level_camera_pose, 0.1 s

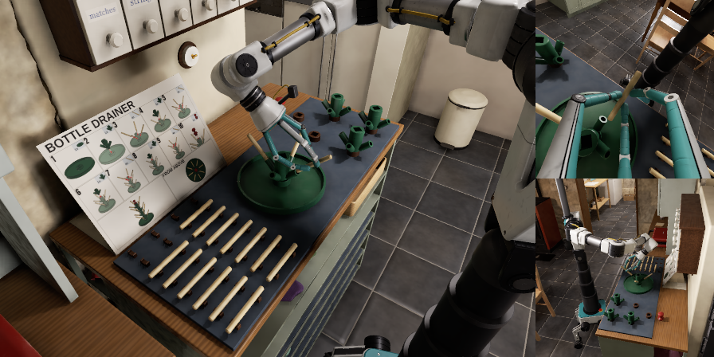R 112 579 716, 67 72 -18, -39 14 -91, 19, tips 0 -12 200, 15 8 199, -15 9 200. Camera 723, 0 66 75, 100 0 0
R528645429567572482461514409019t500500500i500500500m500500500

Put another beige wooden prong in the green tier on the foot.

R530647431569569477456515412004t500505498i499496499m501497499
